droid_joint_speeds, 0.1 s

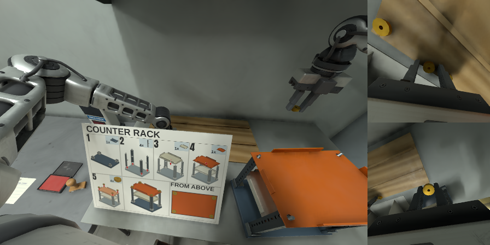R joints 109 40 -108 71 -75 90 -152, 541 -278 254, 0 0 -100, 0 -100 0, 27. L joints 93 36 -125 104 84 -57 102, 408 167 21, 0 0 -100, 54 -84 0, 46. Torso joints 471. Base. Camera 120 19 508, 70 17 -69, 23 -97 0

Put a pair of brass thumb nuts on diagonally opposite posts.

[0.00, 0.00, 0.00, 0.00, 0.00, 0.00, 0.00, 0.81, 0.00, 0.00, 0.00, 0.00, 0.00, 0.00, 0.00, 0.81, 0.000, 0.000, 0.000, 0.00]
